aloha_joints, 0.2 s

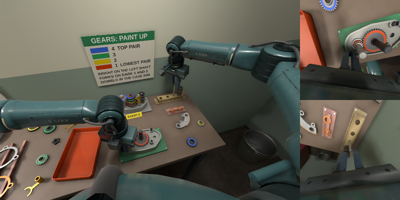R joints 92 40 -98 75 -101 84 -88, 585 -297 110, 13 -20 -97, 82 57 0, 21. L joints 83 19 -99 114 -100 82 68, 339 13 52, 0 -1 -100, -45 -89 0, 9. Torso joints 352. Base. Camera 108 -23 496, 70 -20 -69, -27 -96 0
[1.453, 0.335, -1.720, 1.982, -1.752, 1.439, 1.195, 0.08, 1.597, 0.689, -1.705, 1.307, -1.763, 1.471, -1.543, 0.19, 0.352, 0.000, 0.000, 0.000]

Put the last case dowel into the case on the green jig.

[1.452, 0.336, -1.722, 1.981, -1.754, 1.440, 1.195, 0.00, 1.585, 0.681, -1.708, 1.291, -1.769, 1.458, -1.546, 0.19, 0.352, 0.000, 0.000, 0.000]
